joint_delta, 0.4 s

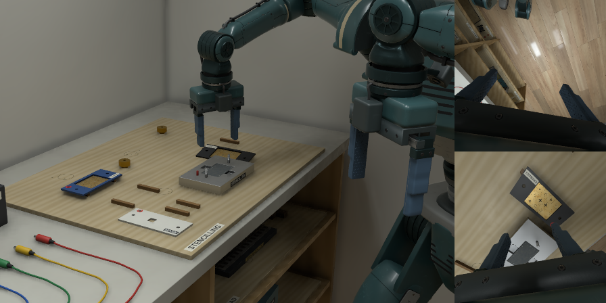R joints 42 101 -58 121 87 -78 -71, 288 -460 79, -7 -7 -100, -100 -7 7, 72. L joints 117 63 -96 126 -69 97 -116, 342 238 245, 0 0 -100, 0 100 0, 110. Torso joints 411. Base. Camera 819 887 567, -36 -87 -34, -93 37 2

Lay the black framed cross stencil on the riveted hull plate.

R475533481453502523090500 L500500500500500500500500 B500500500
